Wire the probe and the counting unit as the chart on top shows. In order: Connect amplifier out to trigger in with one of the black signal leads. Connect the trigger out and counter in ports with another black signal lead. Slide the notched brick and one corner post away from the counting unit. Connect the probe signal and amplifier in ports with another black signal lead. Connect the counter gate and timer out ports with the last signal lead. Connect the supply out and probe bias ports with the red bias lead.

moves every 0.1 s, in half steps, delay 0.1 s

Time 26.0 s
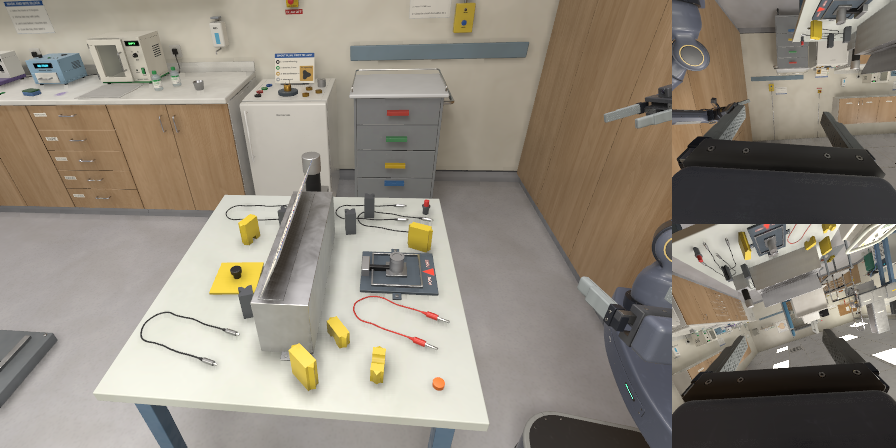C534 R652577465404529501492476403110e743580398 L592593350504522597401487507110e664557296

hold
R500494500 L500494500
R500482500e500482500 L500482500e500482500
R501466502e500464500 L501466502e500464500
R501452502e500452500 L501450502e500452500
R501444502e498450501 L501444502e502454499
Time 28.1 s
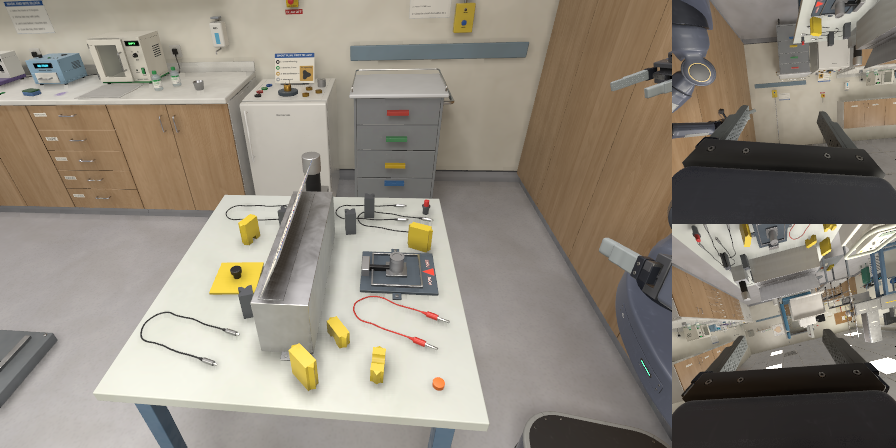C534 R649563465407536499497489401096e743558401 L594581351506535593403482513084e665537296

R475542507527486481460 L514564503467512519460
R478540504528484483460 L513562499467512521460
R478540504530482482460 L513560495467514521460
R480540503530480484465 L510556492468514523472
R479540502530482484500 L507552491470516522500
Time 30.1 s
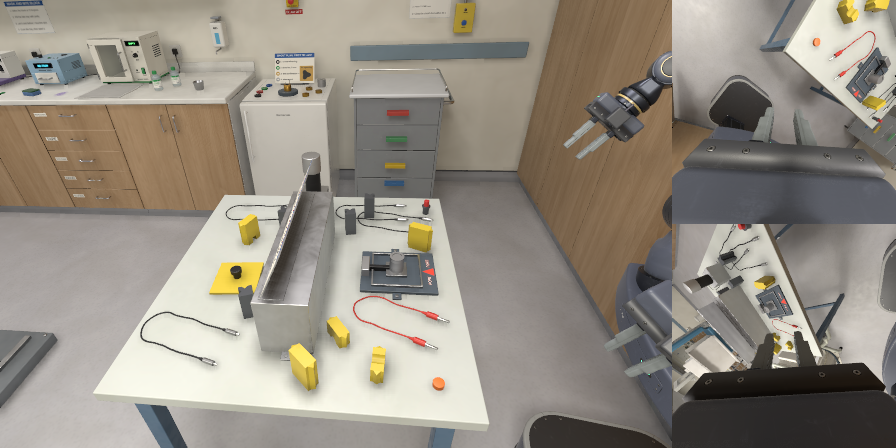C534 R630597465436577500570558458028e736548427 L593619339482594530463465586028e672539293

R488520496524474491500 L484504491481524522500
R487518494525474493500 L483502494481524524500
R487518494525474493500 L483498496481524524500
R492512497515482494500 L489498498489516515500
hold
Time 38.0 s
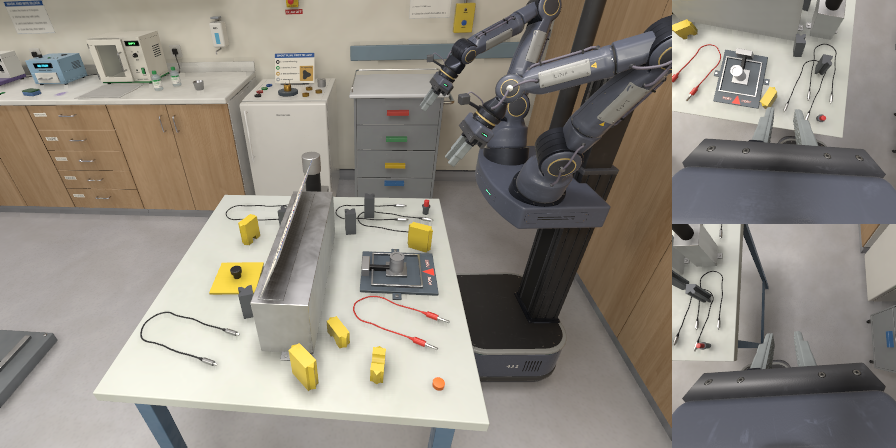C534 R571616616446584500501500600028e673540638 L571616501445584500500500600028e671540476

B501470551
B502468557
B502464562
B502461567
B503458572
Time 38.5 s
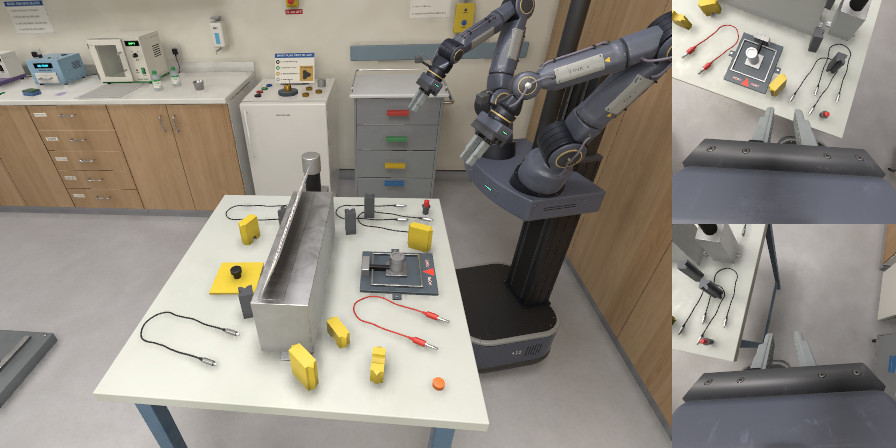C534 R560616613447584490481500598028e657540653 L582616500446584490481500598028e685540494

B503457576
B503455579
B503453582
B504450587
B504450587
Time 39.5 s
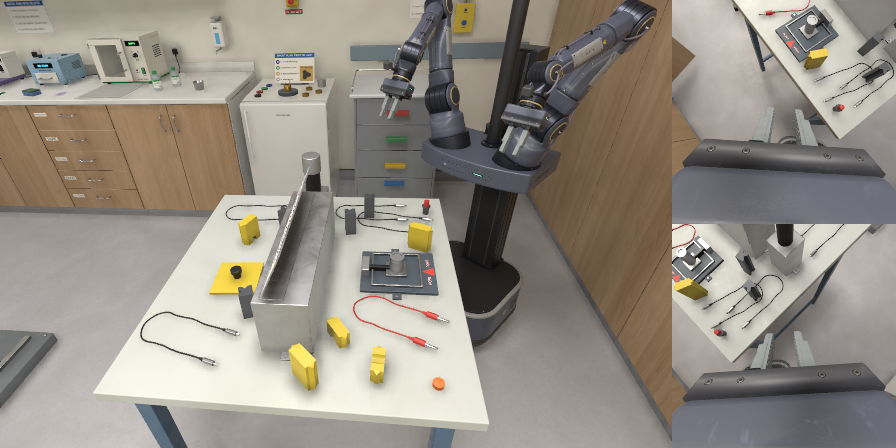C534 R533616592462584461429500570028e592540680 L615616511462584461429500570028e704540563

B504449588
B503452583
B503454580
B503456578
B503457574
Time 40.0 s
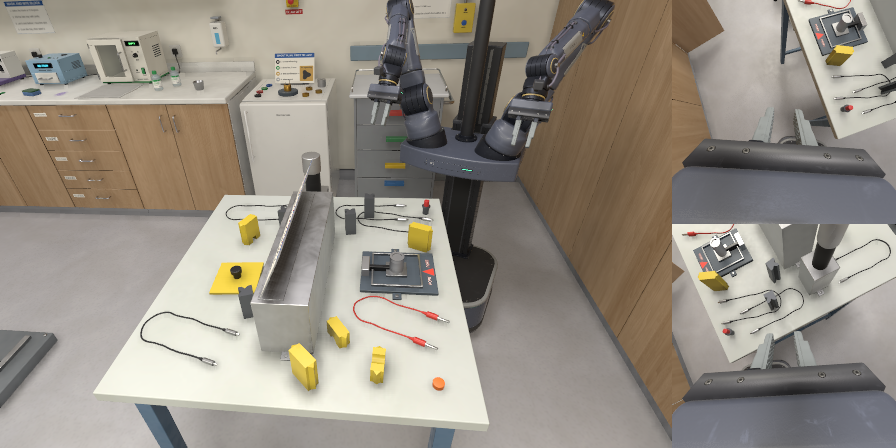C534 R526616574477584451410500543028e548540675 L629616525476584451410500543028e694540606

B503460568
B503462566
B502466559
B501470553
B501473547
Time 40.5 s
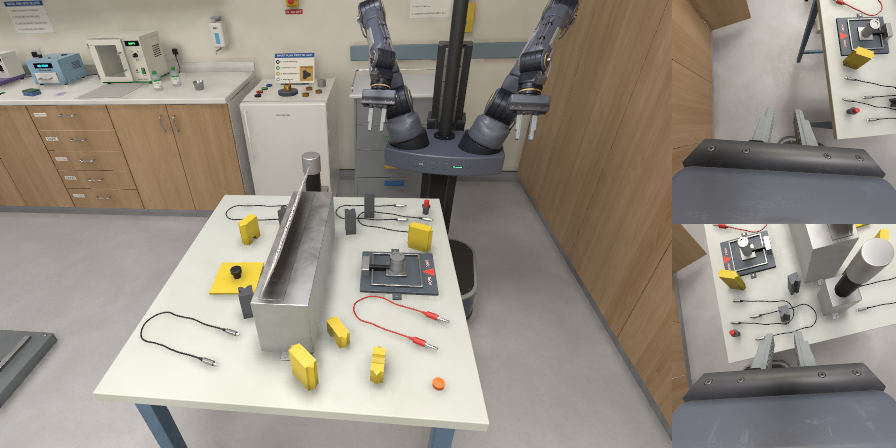C534 R523617562487584447403500524028e527540667 L635616535487584447403500523028e683540626

B501476542
B501480535
B500484528
B500488520
B500492514
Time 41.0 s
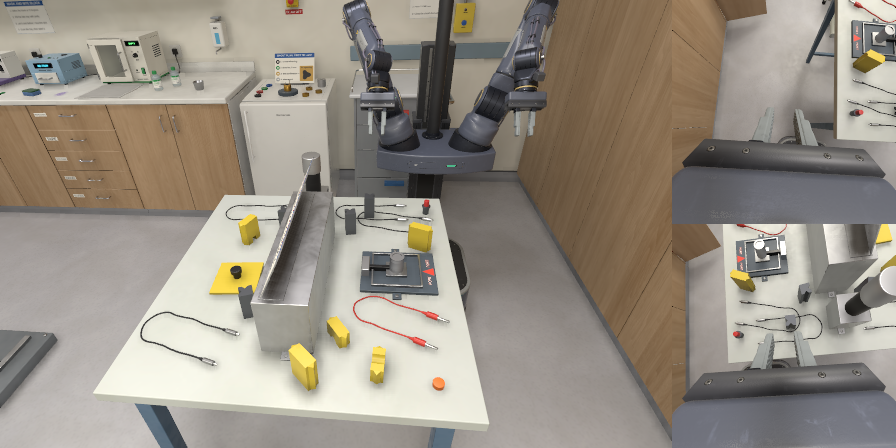C534 R523617555494584446401500511028e512540658 L638616542494584446401500511028e673540640

hold
B498496505
B494491511
B488483521
B483475530
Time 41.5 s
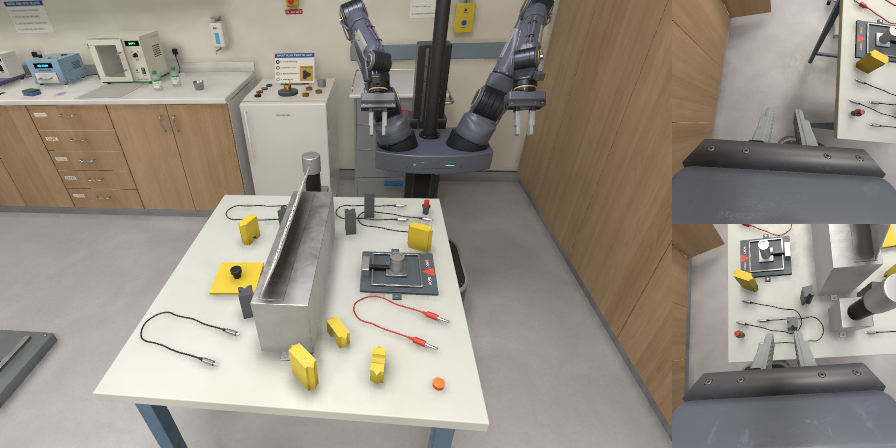C534 R524616554496584446400500507028e508540657 L639617545496584446400500507028e670540644

B478468539
B475462546
B471455555
B469450560
B466446565
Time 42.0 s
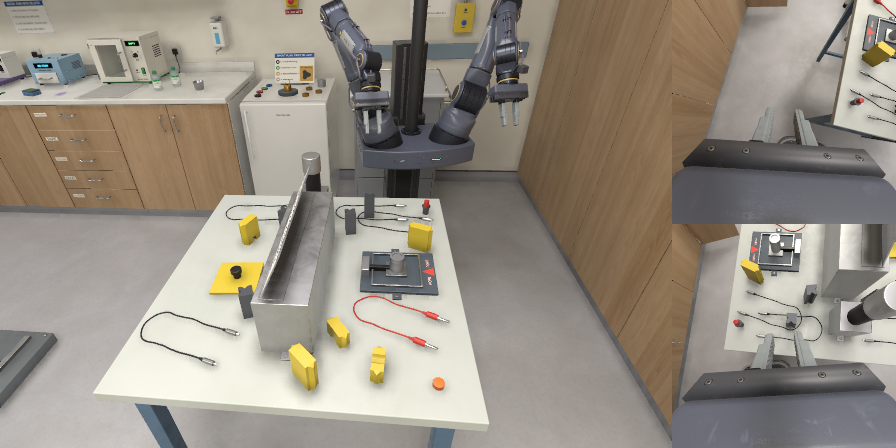C534 R520616558505584446400500492028e491540657 L635616568505584446400500491028e652540668

B464442570
B462438575
B461436577
B461436577
B461436577
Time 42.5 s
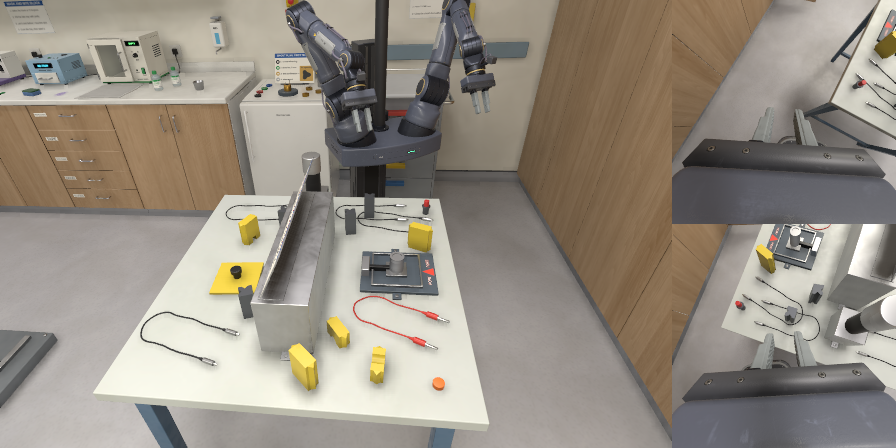C534 R513616564520584449407500464028e454540649 L620616606520584449407500463028e604540709

B463439573
B464441570
B465443568
B467447564
B470453557
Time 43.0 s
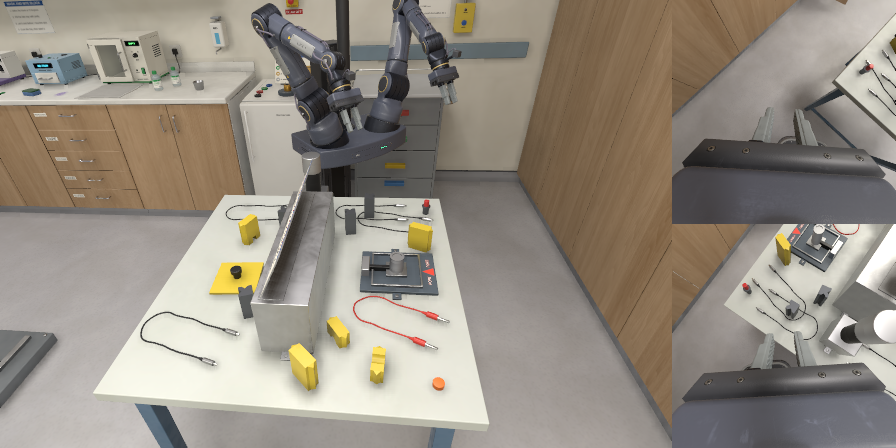C534 R504616566532584456419500442028e427540635 L598616633532584455419500442028e558540730

B473458552
B478465543
B482473533
B486480525
B491488516
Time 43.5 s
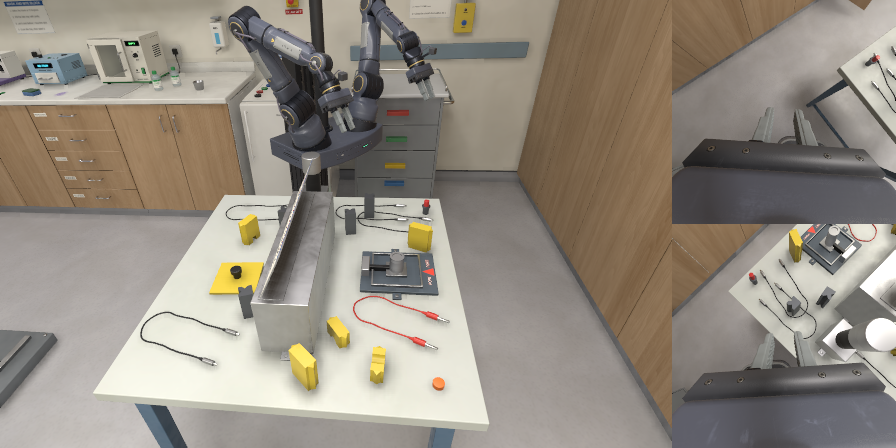C534 R500616567538584461427500431028e415540625 L584616646538584460428500431028e533540736

hold
hold
hold
hold
hold
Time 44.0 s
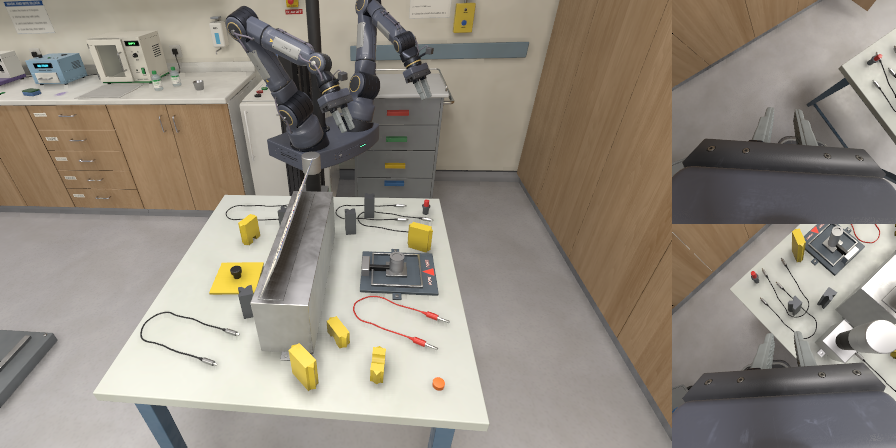C534 R501616567538584461429500430028e413540623 L582616648538584461429500429028e527540737

R503506487500496500495 L490502487500498500500
R512512469500490500500 L483508469500494500500
R523524444500482500500 L470518441500488500500
R531532428500476500500 L459524420500482500500
R536540411500472500500 L452528409500482500500
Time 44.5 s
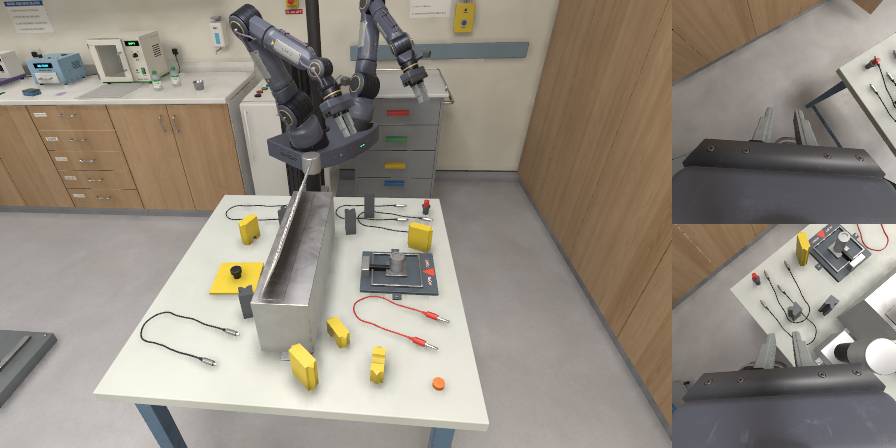C534 R504621557542584466437500422023e421537615 L576620638541584465435500424028e535537727

R538540406500472500500 L453526410500482500500
R535540406498472499500 L449528409499480502500
R535538410498472499500 L449528407497478500500
R532538413498472499500 L449526409498480499500
R534536415498470499500 L449524412500482500500
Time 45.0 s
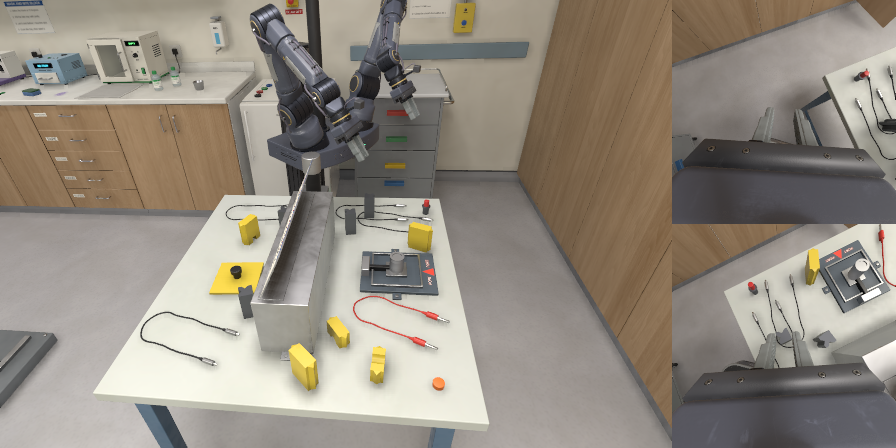C534 R513630536549584477456501410023e438537599 L565626616547584471447500415028e551536702

R532536416498472499500 L449526412500482500500
R534536417498472499500 L448528411497480500500
R536538412498470499500 L449528409497480500500
R537540410498470499500 L451526411500480500500
R539542424498476499500 L451526413500482500500
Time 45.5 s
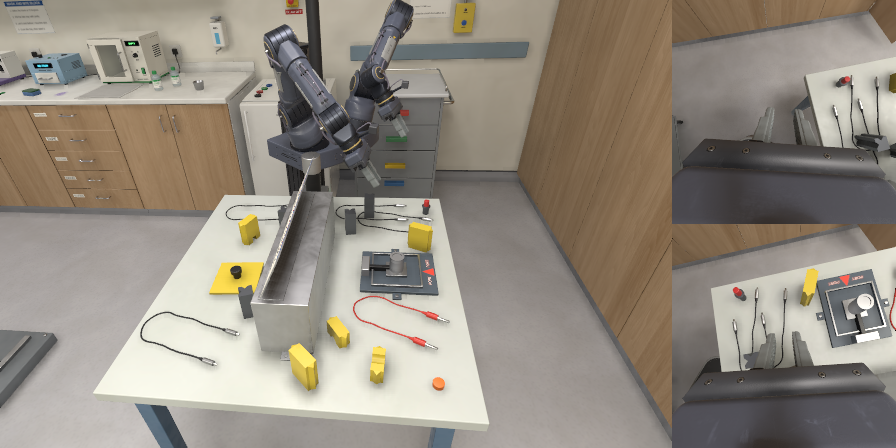C534 R522641513553584490480501402023e451549576 L552633592551584480463500407028e552543668

R541544441497480500500 L449528409500480500500
R537536466 L449526412498482499500
R528526487500496500500 L452524415498482499500
R517510501 L450524415497482500500
R506502502 L451528411499482502500
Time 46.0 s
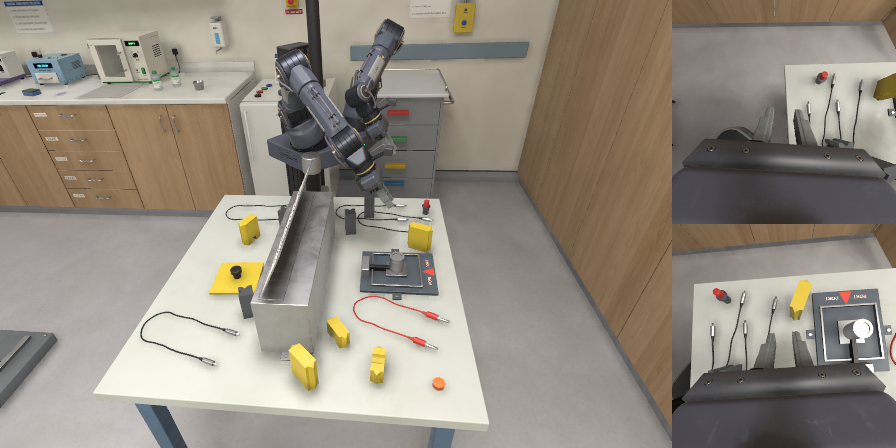C534 R531651501554584497493501400023e460563561 L540640569554584489480501402028e541556641

L457532418500484500500e446588423
L470538434498486499500
L492552455497490500500
L513560477
L521554493
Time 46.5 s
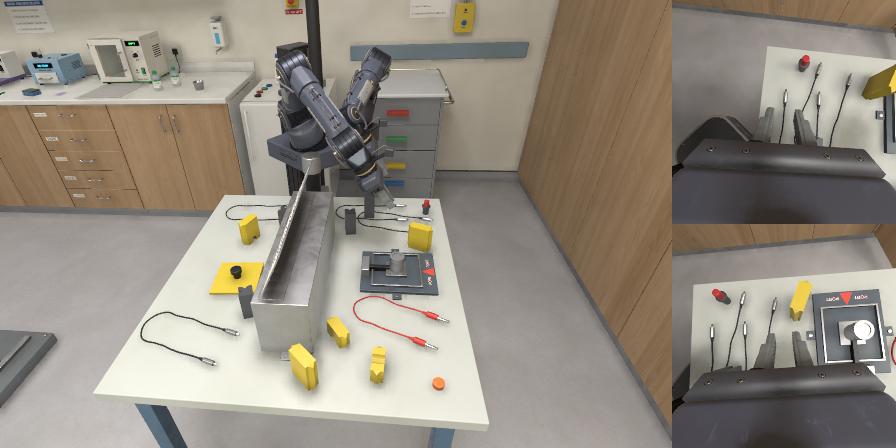C534 R531651501554584496492501400023e460564561 L533653551554584496492501400028e528578623

L516536500
L506516502
hold
hold
hold
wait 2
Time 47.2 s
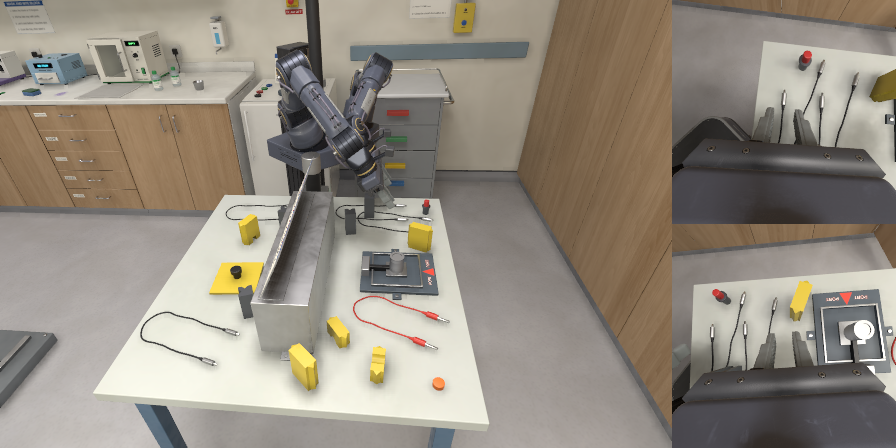C534 R531651501554584496492501400023e460564561 L535658551554584496492500400028e529580622

L500498503
R501496506 L501496506
hold
R501496506
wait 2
L506512502
L514528501
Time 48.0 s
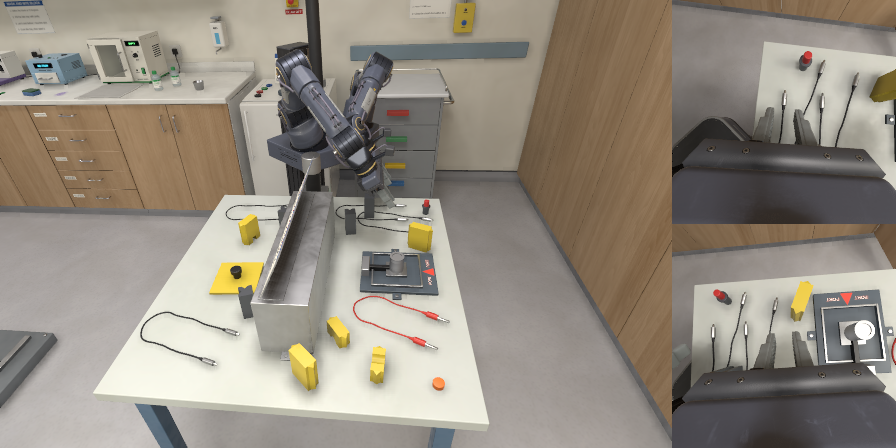C534 R531650502554584496492501400023e460564561 L535658551554584496492500400028e529579622

L526546500
L530558498500502500500
L532566497
L532566497
L526552500500502500500e516536490
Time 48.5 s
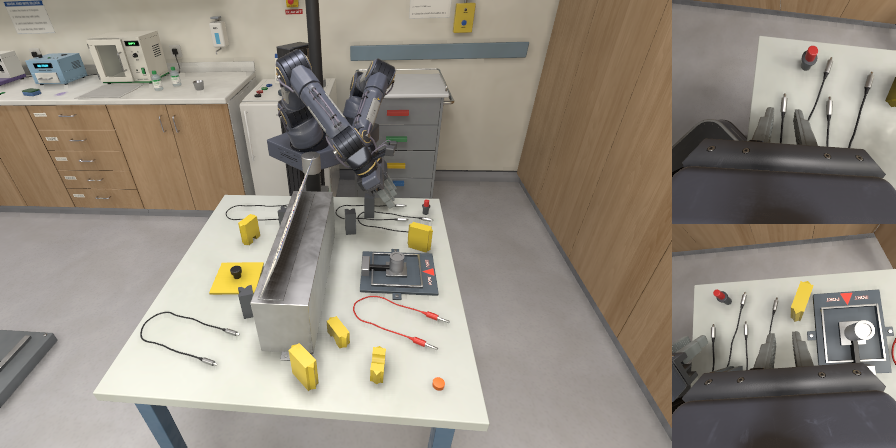C534 R531650502554584496492501400023e460564561 L541671550554584495491501400028e531586620

L517540501e513530493
L513530503
L509522502
L506516502
L504510501
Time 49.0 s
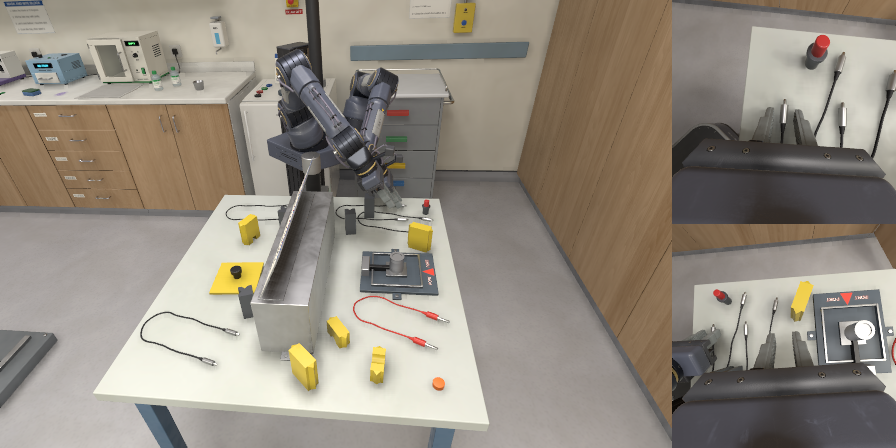C534 R531650502554584496492501400023e460564561 L546681550554584495490501400028e534592618

L503506502
hold
hold
L500498503
L498496503
L493496502
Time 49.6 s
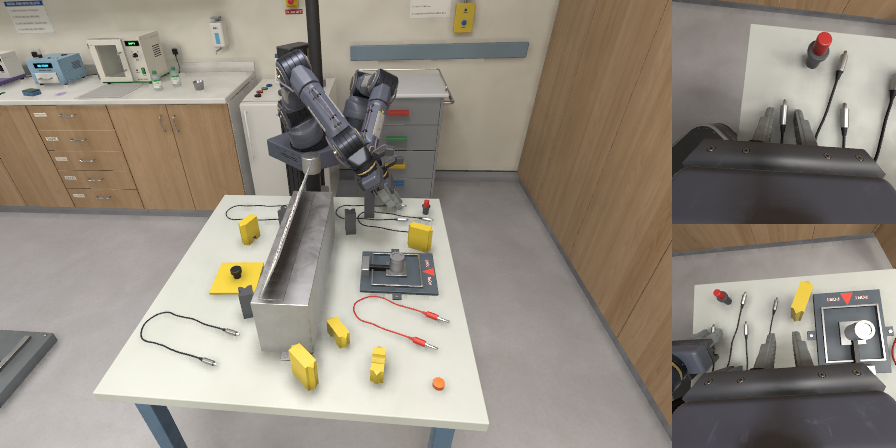C534 R531650502554584496492501400023e460564561 L546682550554584495490500401028e534593618

hold
L495500503
L498504503
hold
L500504503
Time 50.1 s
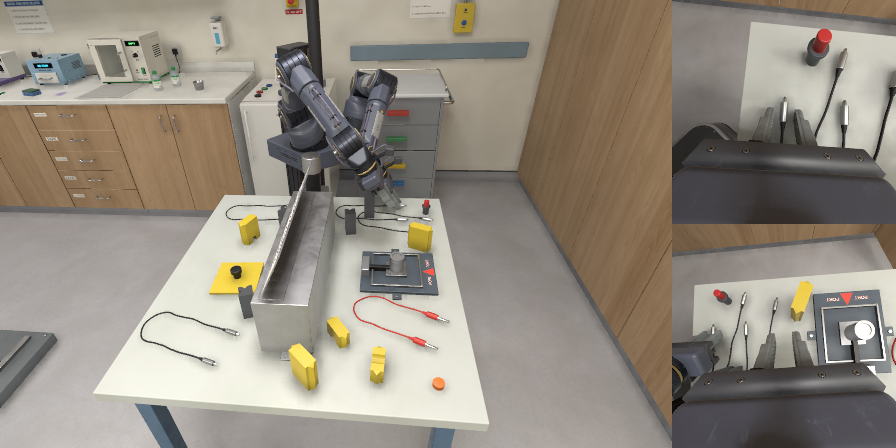C534 R531650502554584496492501400023e460564561 L545682550554584495490500400028e533593618

hold
hold
L500504503500500500472
hold
hold
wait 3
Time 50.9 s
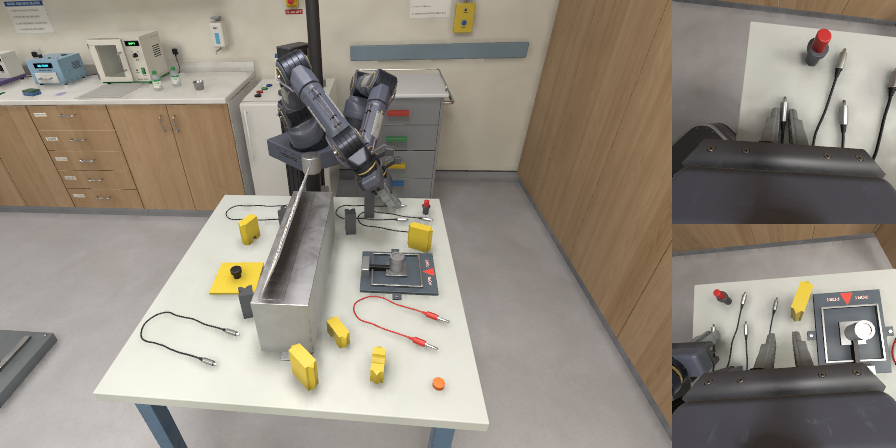C534 R531650502554584496492501400023e460564561 L545682550555584495490500400011e533593618

L501500506
L501492506
L500474503
L500448503
L498426503
